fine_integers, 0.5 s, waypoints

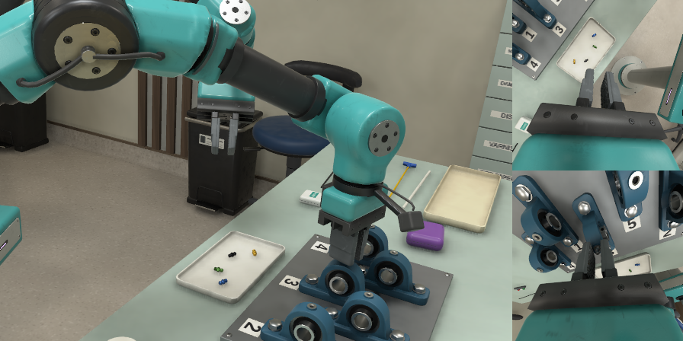R 759 -35 92, -1 0 -100, -64 -77 1, 13. L 556 123 182, 5 -63 -78, -100 -9 1, 16. Camera 631 -807 521, -2 93 -38, 100 5 7
75899,-3498,9155,29481,-10717,-86,1309,55640,12300,18234,19226,-17468,6666,1565

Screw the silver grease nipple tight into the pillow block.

75900,-3503,9193,30965,5564,-172,1308,55640,12301,18238,19224,-17469,6667,1565
